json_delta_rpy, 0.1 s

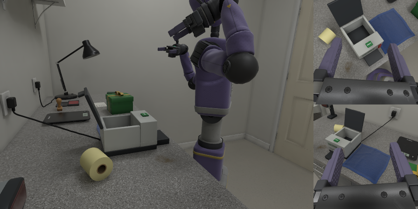R 292 -88 1281, 28 96 -8, 95 -26 17, 68. L 114 287 1316, 84 15 -51, 13 -99 -8, 68. Camera -96 910 1243, 38 -89 -24, -92 -40 2

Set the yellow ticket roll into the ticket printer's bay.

{"right": {"position": {"x": 0.0, "y": 0.3, "z": 0.4}}, "left": {"position": {"x": 0.1, "y": 0.4, "z": 0.5}}}
